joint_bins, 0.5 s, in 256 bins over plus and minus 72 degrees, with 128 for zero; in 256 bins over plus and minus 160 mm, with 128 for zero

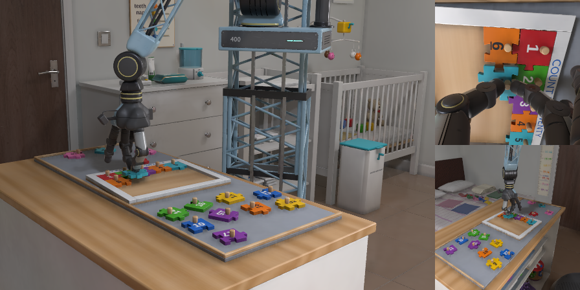R joints -3 64 -31 106 66 31 51, 636 -224 65, 0 0 -100, -58 -82 0, 6, tips 0 -16 175, 30 100 175, 0 14 178, -30 97 176. Torso joints 765. Base. Camera 1973 451 480, -93 -29 -24, -30 95 1

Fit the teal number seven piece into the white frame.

128 129 129 128 129 127 130 0 128 128 128 128 128 128 128 128 128 128 128 128 128 128 128 128
